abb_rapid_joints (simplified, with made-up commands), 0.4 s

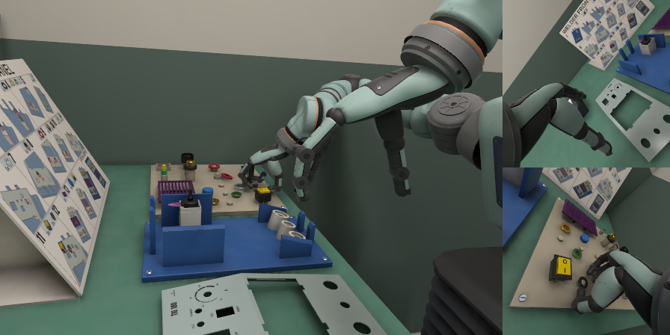R joints 74 90 -54 131 84 -98 119, 521 -304 7, 0 0 -100, 92 -40 0, 18, tips 13 18 90, 14 61 91, 5 37 62. L joints 136 75 -85 123 115 -96 108, 515 137 182, -1 0 -100, -100 -1 1, 81, tips 13 10 103, 18 -89 104, 3 -90 105. Torso joints 100. Base. Camera 661 447 294, -15 -94 -29, -99 13 7
T_ROB_R: MoveAbsJ [73.5,90.4,-54.1,131.4,84.1,-97.6,119.0], v10, fine, tool0;
T_ROB_R: g_MoveTo 17.7;
T_ROB_R: Set_thumb [13.4,18.5,90.4];
T_ROB_R: Set_index [13.9,60.8,91.5];
T_ROB_R: Set_middle [5.4,36.8,62.2];
T_ROB_L: MoveAbsJ [135.7,75.3,-85.5,122.9,115.1,-96.3,108.2], v10, fine, tool0;
T_ROB_L: g_MoveTo 80.6;
T_ROB_L: Set_thumb [12.7,10.3,103.3];
T_ROB_L: Set_index [17.8,-89.0,104.3];
T_ROB_L: Set_middle [3.4,-89.5,105.2];
Set_torso [99.7];
Set_base [0.0,0.0,0.0];

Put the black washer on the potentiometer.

T_ROB_R: MoveAbsJ [73.5,90.4,-54.1,131.4,84.0,-97.5,119.0], v10, fine, tool0;
T_ROB_R: g_MoveTo 10.3;
T_ROB_R: Set_thumb [14.4,23.5,90.4];
T_ROB_R: Set_index [14.8,55.8,91.5];
T_ROB_R: Set_middle [4.6,36.7,62.3];
